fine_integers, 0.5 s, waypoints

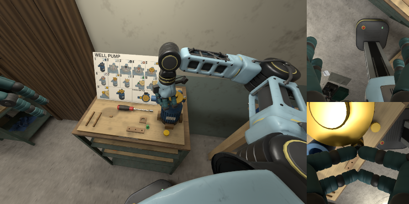R 397 -208 1008, 0 0 -100, -100 4 0, 0, tips 19 -9 109, 19 8 109, -19 6 108, -19 -7 108. L 362 197 1205, 0 0 -100, 0 -100 0, 112, tips 19 66 131, 19 -66 131, -19 -66 131, -19 66 131. Base. Head -24 49. Camera 125 -31 1390, 60 -27 -75, -41 -91 0
39719,-20756,100799,21696,-22639,8,49,1860,-856,10888,1857,813,10869,-1857,606,10812,-1857,-677,10816,36229,19675,120516,31402,33,-32,11170,1857,6611,13104,1857,-6607,13105,-1857,-6607,13104,-1857,6615,13101,0,0,0,-4212,8498

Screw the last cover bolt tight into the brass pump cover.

41499,-22303,100764,3435,-31204,92,0,1860,-400,10656,1857,117,10446,-1857,77,10464,-1857,-159,10508,36190,19623,120533,31403,33,-33,11170,1857,6611,13104,1857,-6607,13105,-1857,-6607,13104,-1857,6615,13101,6,3,-3,-4208,8498
